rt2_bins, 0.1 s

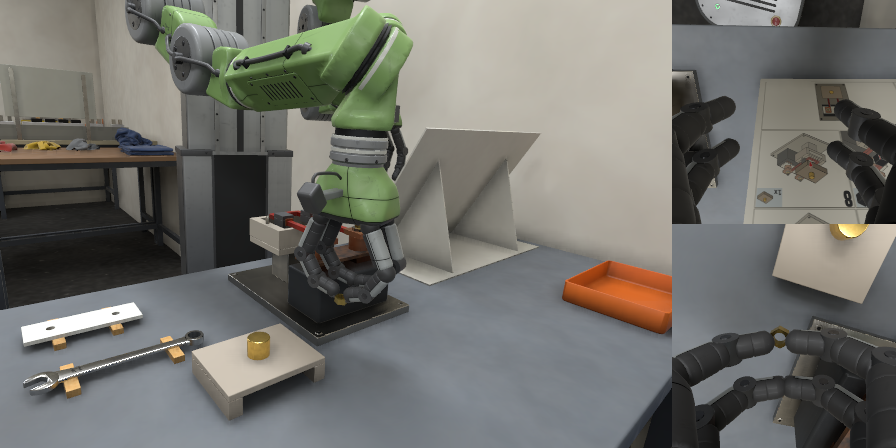R 571 -42 78, -2 -1 -100, -86 -51 2, 7, tips 18 -14 132, 18 9 131, -18 5 130, -18 -6 130. L 250 190 168, 0 0 -100, -20 98 0, 72, tips 18 44 146, 18 -44 147, -18 -44 147, -18 44 147. Base. Camera 948 -262 271, -86 45 -25, 46 89 5

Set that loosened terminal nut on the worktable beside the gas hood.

0 132 128 116 128 127 112 255 128 128 128 128 128 128 128 128 128 128 128 128 128 128 128 128 128 128 108 128 128 128 128 128 128 128 128 128 128 128 128 128 128 128
